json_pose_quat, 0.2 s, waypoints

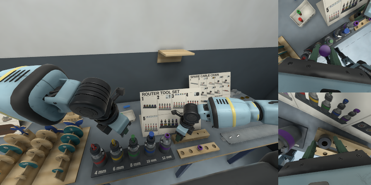R 365 -318 57, 0 0 -100, 57 -82 0, 58. L 332 14 275, 23 -21 -95, -72 -70 -2, 33. Base. Head -10 36. Camera 105 -16 604, 80 -15 -58, -18 -98 0
{"right": {"position": [0.365, -0.318, 0.057], "rotation": [0.000, -0.954, -0.301, -0.002], "gripper": 0.058}, "left": {"position": [0.332, 0.014, 0.275], "rotation": [0.053, 0.909, -0.385, 0.148], "gripper": 0.033}, "base": [0.000, 0.000, 0.000], "head": [-0.179, 0.620]}

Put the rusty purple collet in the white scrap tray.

{"right": {"position": [0.364, -0.317, 0.075], "rotation": [0.000, -0.954, -0.299, -0.002]}, "left": {"position": [0.331, 0.014, 0.275], "gripper": 0.000}}
